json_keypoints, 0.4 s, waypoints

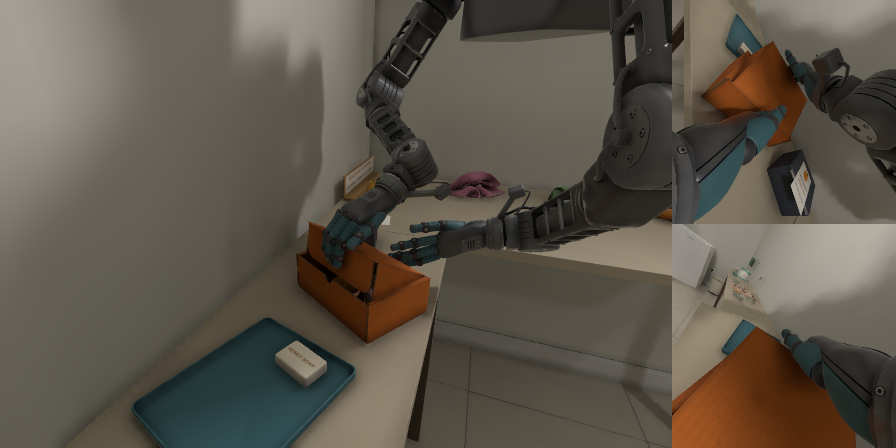R 350 166 99, 28 15 -95, 82 48 32, 0, tips 56 104 74, 19 86 125, 4 83 126, -13 82 122. L 188 47 115, 49 -87 0, -82 -46 35, 29, tips 55 -104 74, 27 -144 97, 5 -151 104, -18 -145 97. Base. Camera 454 733 419, -12 -91 -40, -99 13 0
{"right": {"points": [316.8, 147.7, 212.8, 341.7, 161.4, 95.8, 358.1, 170.9, 102.1], "thumb": [55.7, 104.0, 74.2], "index": [19.4, 85.9, 124.8], "middle": [4.4, 83.1, 125.6], "ring": [-12.5, 82.2, 121.6]}, "left": {"points": [129.2, 151.7, 114.9, 167.7, 35.8, 123.4, 207.5, 57.9, 106.4], "thumb": [55.3, -103.8, 74.2], "index": [26.8, -143.6, 97.2], "middle": [4.9, -151.1, 103.6], "ring": [-17.8, -144.5, 97.1]}, "base": [0.0, 0.0, 0.000]}

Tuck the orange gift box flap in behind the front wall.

{"right": {"points": [324.1, 151.1, 191.4, 348.6, 164.2, 74.3, 365.0, 173.7, 80.5], "thumb": [55.4, 103.8, 74.3], "index": [23.0, 71.9, 125.2], "middle": [4.3, 81.8, 125.3], "ring": [-13.1, 71.8, 119.8]}, "left": {"points": [86.3, 172.9, 110.5, 123.7, 56.3, 119.3, 165.8, 79.9, 101.5], "thumb": [56.2, -104.1, 74.5], "index": [26.9, -143.6, 97.3], "middle": [4.4, -157.6, 96.4], "ring": [-17.7, -144.7, 97.0]}, "base": [-0.1, -0.2, 0.000]}
